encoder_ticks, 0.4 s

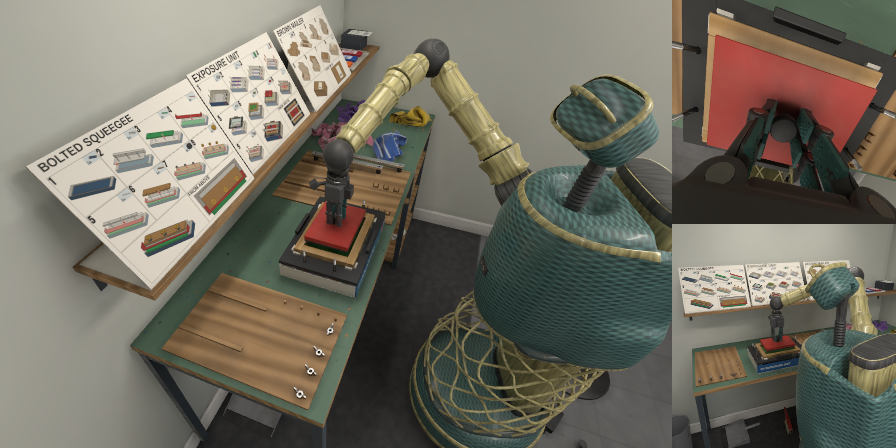R joints 138 35 48 113 -57 -69 73, 656 -134 163, 0 0 -100, -26 -96 0, 29. Torso joints 492. Camera 602 747 937, 5 -74 -68, -100 -8 2
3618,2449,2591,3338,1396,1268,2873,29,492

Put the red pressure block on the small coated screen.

3608,2447,2585,3343,1392,1284,2872,19,492
